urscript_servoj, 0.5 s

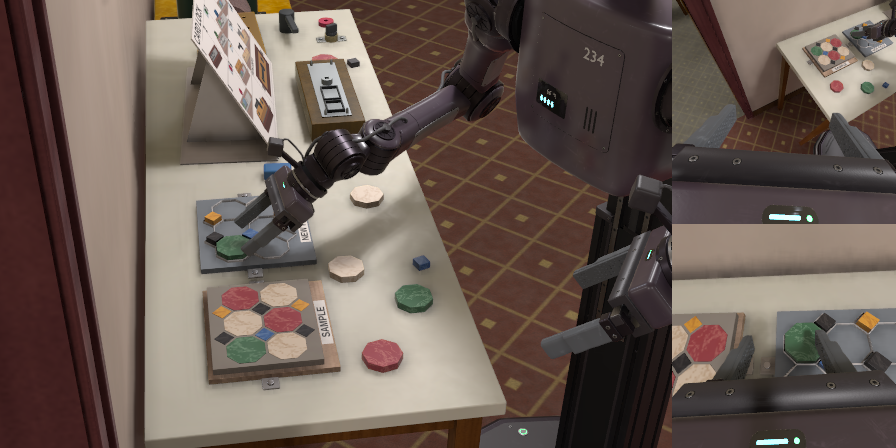R joints -23 29 -3 122 13 -56 -148, 488 -346 915, 71 -28 -64, -36 -93 0, 71. L joints -1 105 18 94 -64 51 -120, 496 371 1248, 37 -64 -68, -86 -51 1, 110. Torso joints 780. Base. Camera 1148 917 1920, -46 -68 -57, -83 55 0
servoj([-0.3954, 0.5120, -0.0454, 2.1276, 0.2280, -0.9732, -2.5853]) # right
rq_move(90) # right
servoj([-0.0205, 1.8409, 0.3104, 1.6393, -1.1195, 0.8844, -2.0920]) # left
rq_move(0) # left
set_torso([0.780])
set_base([0.000, 0.000, 0.0000])

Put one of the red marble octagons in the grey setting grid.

servoj([-0.4540, 0.5544, -0.1478, 2.2516, 0.0321, -0.8755, -2.5881]) # right
servoj([-0.0229, 1.8430, 0.3115, 1.6380, -1.1174, 0.8858, -2.0908]) # left
set_base([0.000, 0.000, 0.0002])
